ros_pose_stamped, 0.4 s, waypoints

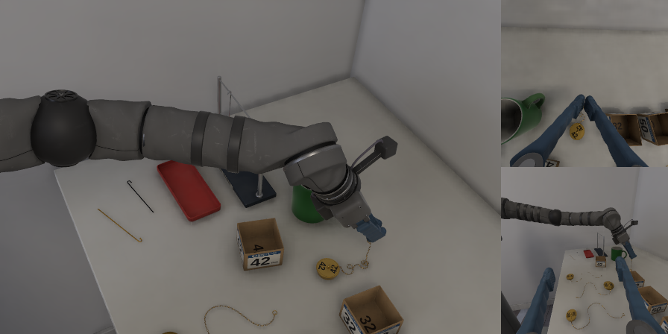R 434 -266 227, 28 95 -11, 96 -27 11, 124. L 780 -54 102, 51 -20 -83, -36 -93 0, 1. Camera 247 -377 838, 44 54 -72, 80 -60 4
right_pose: {position: {x: 0.4344, y: -0.2655, z: 0.2267}, orientation: {x: -0.570, y: -0.478, z: -0.555, w: 0.372}}
right_gripper: {position: 0.1240}
left_pose: {position: {x: 0.7796, y: -0.0540, z: 0.1020}, orientation: {x: 0.941, y: -0.175, z: 0.283, w: 0.053}}
left_gripper: {position: 0.0005}

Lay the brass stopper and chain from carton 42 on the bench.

left_pose: {position: {x: 0.7810, y: -0.0552, z: 0.0292}, orientation: {x: 0.941, y: -0.175, z: 0.286, w: 0.053}}
left_gripper: {position: 0.0000}
